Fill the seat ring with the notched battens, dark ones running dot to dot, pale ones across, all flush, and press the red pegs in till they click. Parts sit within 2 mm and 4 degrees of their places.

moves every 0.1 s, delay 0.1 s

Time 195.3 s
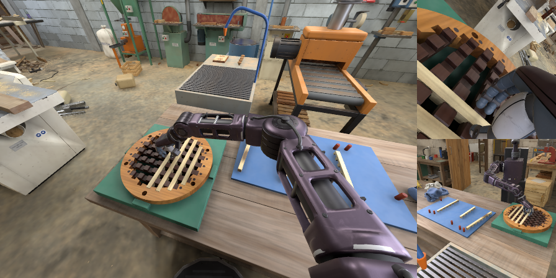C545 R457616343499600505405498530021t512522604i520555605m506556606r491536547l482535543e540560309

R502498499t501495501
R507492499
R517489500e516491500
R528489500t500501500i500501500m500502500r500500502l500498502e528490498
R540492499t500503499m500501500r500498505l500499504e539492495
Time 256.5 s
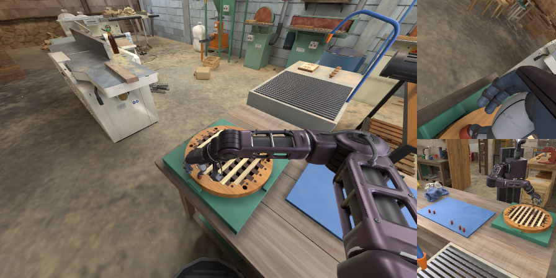C545 R486613321495600502407495537022t512523604i520557605m505557605r492534555l483533550e575563300

R500513500i500499500
R500513500500500500500
R500510501t500499501
R499504501
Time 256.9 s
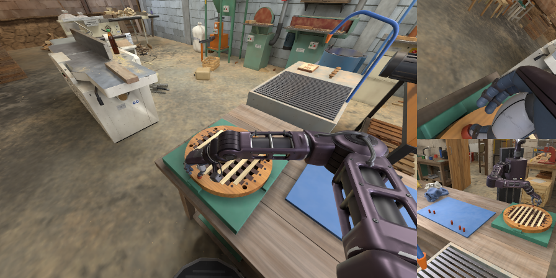C545 R486613321495600503407495537021t512523604i520556606m505557605r492534555l483533550e575564301

R499501501
Rt500498501
hold
R500502499
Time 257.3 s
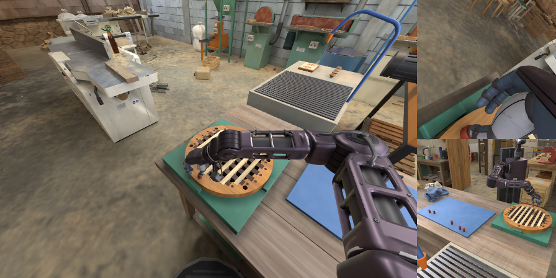C545 R486613321496600502407495537022t513522605i520556606m505557605r492534555l483533550e575563300

hold
hold
R499499499
R499496499
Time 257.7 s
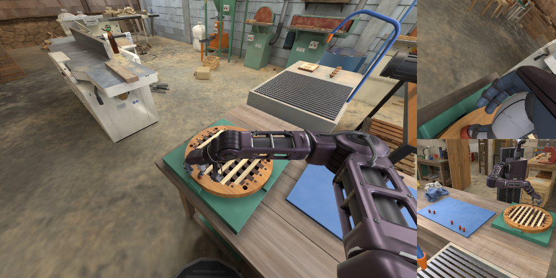C545 R486613321495600503407495537021t512523605i520556606m505557605r492534555l483533550e576563299

R502496498t500498500
R506497497t500500499
R508500497
R508502497t500501500
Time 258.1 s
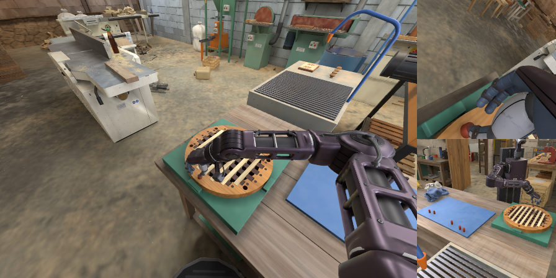C545 R488612320495600503407494537022t512522604i520556606m505557605r492534555l483533550e578563298

R505507497
R503510498t500504500i500494500m500496500
R500510499t500505500
R500508499t500505500i500494500m500495500
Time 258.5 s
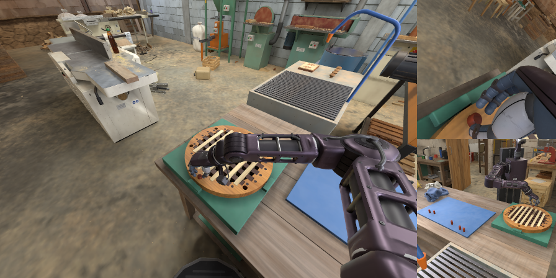C545 R490615319495600503407494537015t513525604i520552606m505554605r492534555l483533550e579565297

R499505499t500504500i500494499m500495500
Rt500499500i500495500m500495500
Ri500499499m500495500
Rt500502499i499497499m500500499
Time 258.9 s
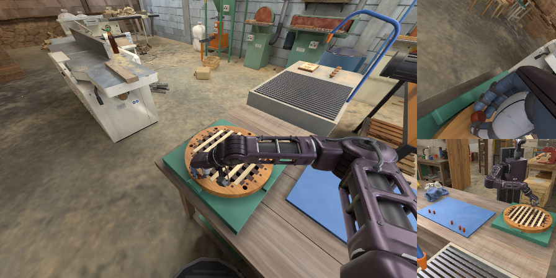C545 R490616319495600503407494537011t512526605i521549606m505549605r492534555l483533550e579565297

Rt501507498i499496498m500499499r500500499
Rt501508498i499495499r500500498l500500498
R499500500r500500497
R499499500m500498499l500500498
R499498500r500500498l500500498
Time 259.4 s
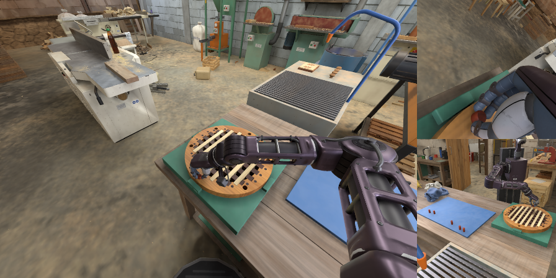C545 R490616319495600503407495537010t512527604i521549606m505549605r492534553l482533548e579565297

R499497500
hold
Rr500501498l500501499
R499498499
hold
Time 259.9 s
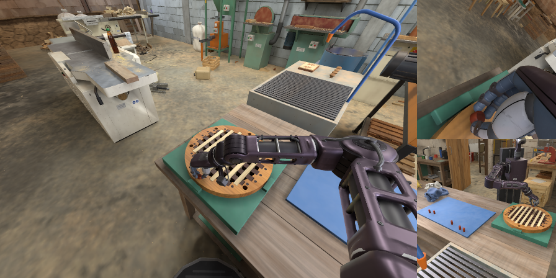C545 R490616319495600502407495537010t513527604i521549606m505549605r492534550l482534546e579565297

hold
R499498499t500503499i499497499m500499500
R500497500t500499500i500501500m500500501
R503492502500501499500t500498500i500502500m500502500
R509489505500503499500t500496500i500504500m500505500
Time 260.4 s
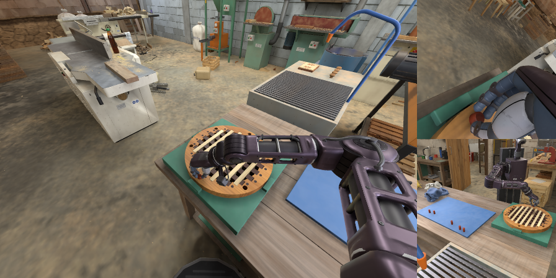C545 R490615319495600503407494537011t512526604i521550606m505549605r492535550l482534546e579564297

R520489510500506500500t500493500i500511499m500508499r500500502l500500501
R531492516500508500500t500495500i500509499m500507500l500499502e523490485
R542495521500511500500i500505499l500499502e527490480
R549497524500513499500r500500502l500499502
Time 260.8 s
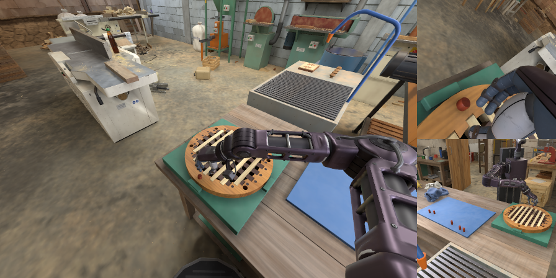C545 R500611324496600503411495545025t512520604i521559605m505557605r492534552l482533547e587560292

R552498525499514499500l501499502
R554498525499515499500l500500501
R554499524500515499500r499500502l500500501
R554500523500516499500
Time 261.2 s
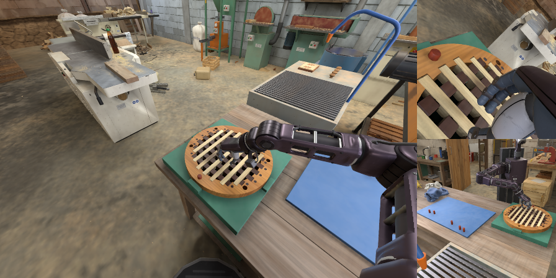C545 R520610334497600503421496561026t512520604i520559605m505558605r492534553l482532549e597559282

R554500521500516499500m500501500l500500501
R555500520500516500500
R557500519500516499500r500499501e514495480
R557500518500517499500
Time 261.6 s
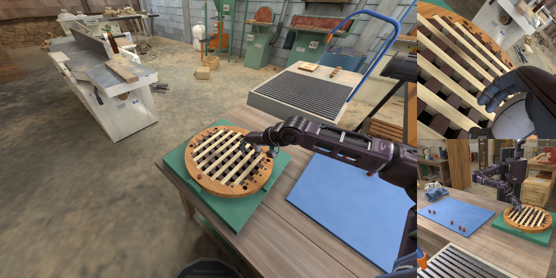C545 R542610343497600503436496577027t512520604i520559605m505559605r491534555l482533550e603559274

R556499516500517499500
R556500514500518500500
R557501512500518499500
R558501510499519499500
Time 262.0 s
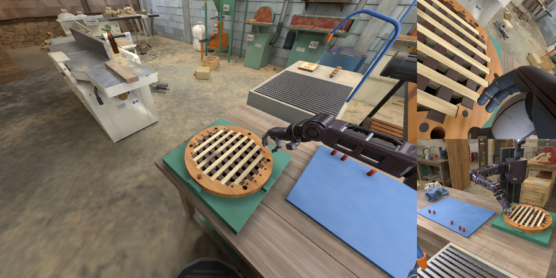C545 R565610349498600503456497590027t512520604i520559605m505559605r491533556l482533550e606558268

R559501508499519499500
R558501506500519500500
R558501503500519499500
R559501501500520499500e504497492
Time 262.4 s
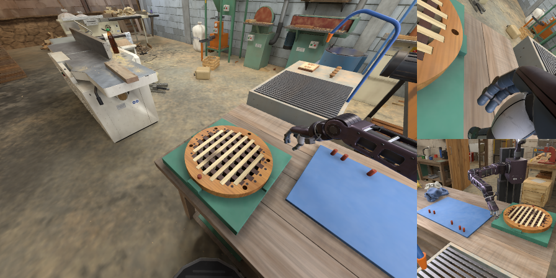C545 R588611352499600502480498598027t512520604i520559605m505559605r491533556l482533550e608559263

R559502498499521499500
R559501495500521500500
R557501492500521500500
R556501490500520499500
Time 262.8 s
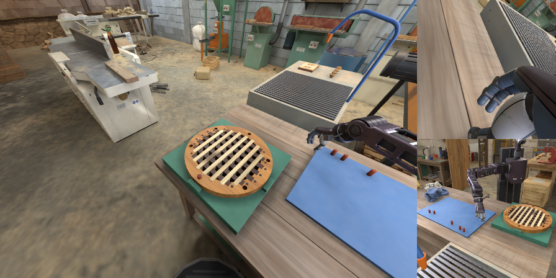C545 R612612351500600501508499600027t512520604i520559605m505559605r491533556l482533550e610558261

R555502487499521499500
R554501484499521499500
R553501480500521500500
R552501477500521500500
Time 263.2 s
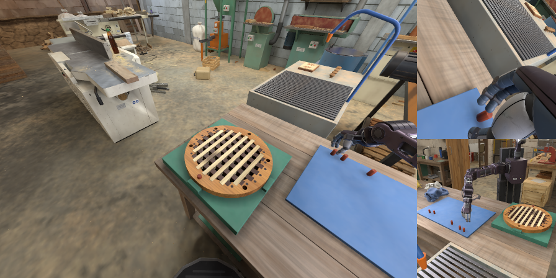C545 R634613346500600500536500593027t512520604i520559605m505559605r491533556l482533550e610559259

R550502474500521500500
R548501473499520499500
R542501474499518499500
R534502477500515500500
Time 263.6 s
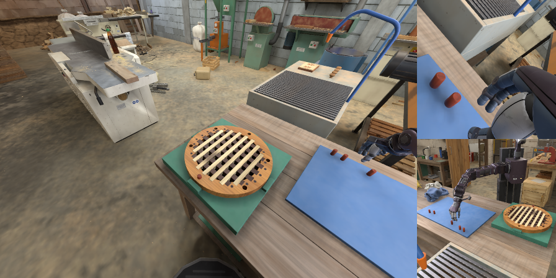C545 R654614336500600500560500580027t512520604i520559605m505559605r491533556l482533550e611559257

R523506483500511500500e500500502
R513509489500506500500
R505507495500503499500
hold
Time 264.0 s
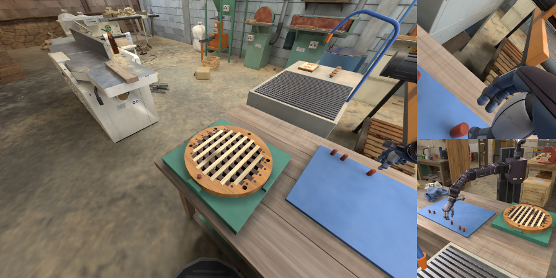C545 R662617330499600500570501572027t512520604i520559605m505559605r491533556l482533550e611560257

hold
hold
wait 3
R497499500
hold
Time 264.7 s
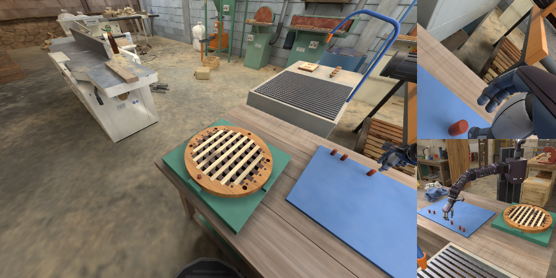C545 R663617330500600500570500571027t512520604i520559605m505559605r491533556l482533550e611560257

hold
hold
R496506498
R493512497
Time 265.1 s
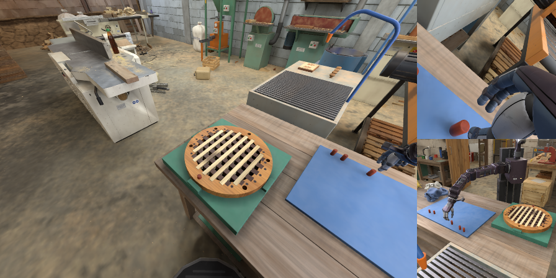C545 R662618330500600500570500571027t512520604i520559605m505559605r491533556l482533550e611560257

R494515497
R496513499
R498511499
R498507500t500504500i499496500m500496500
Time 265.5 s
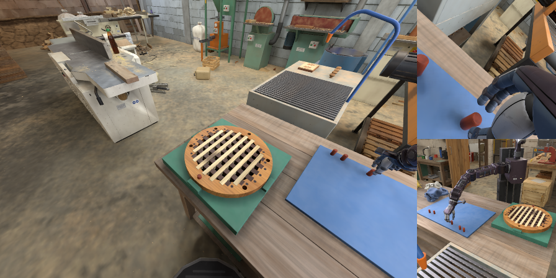C545 R661623329500600500570500571027t512520604i520559605m505559605r491533556l482533550e611562256

R499504499
Rt500504500m500496500
R499500499t500504500i500496500m500496500
Rm500496500
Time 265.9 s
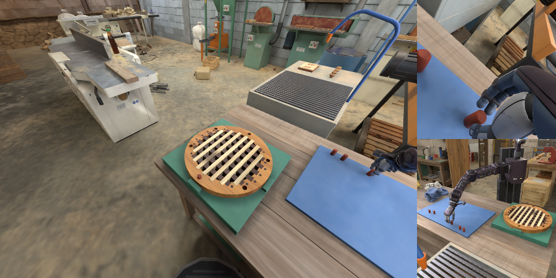C545 R661625329500600500570500571017t512524604i520554605m505554605r491533556l482533550e611562257

Rt500503500i500496500m500496500
R498499500t500504500i500496500m500496500
Ri500496500m500496500
Rt500499500i500501500m500495500
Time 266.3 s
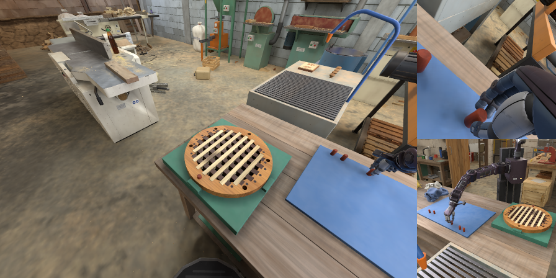C545 R661625329500600500570500571011t512527605i520551605m505549605r491533556l482533550e611562257

R499497499m500495500
R499494499t501504499i500498499m500500499
R499490499t501509498i499495499m500499498r500501499l501500499
R498487500t501512497i499493499m500498498r500500497l501500498
